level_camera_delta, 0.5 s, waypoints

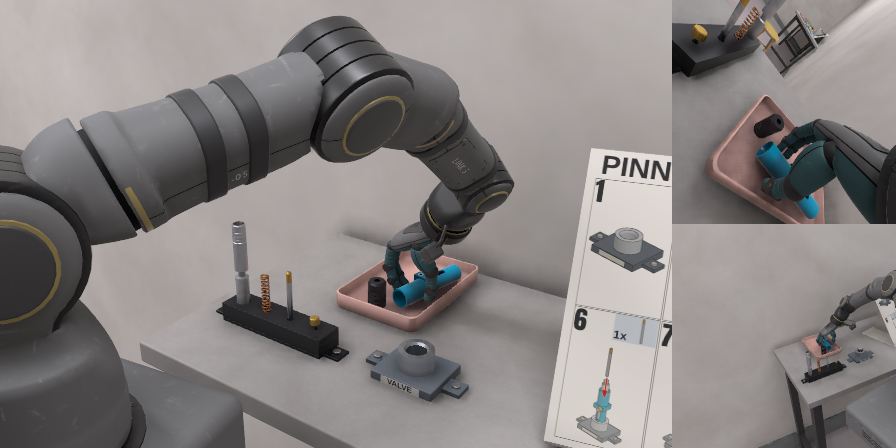R 101 458 859, 12 99 11, -67 0 74, 37, tips 13 15 104, 20 64 105, 5 64 105. Base. Camera 1284, 0 39 92, 100 1 0

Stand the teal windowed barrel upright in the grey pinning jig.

R500500500500499500486t500507500i500491500m500491500
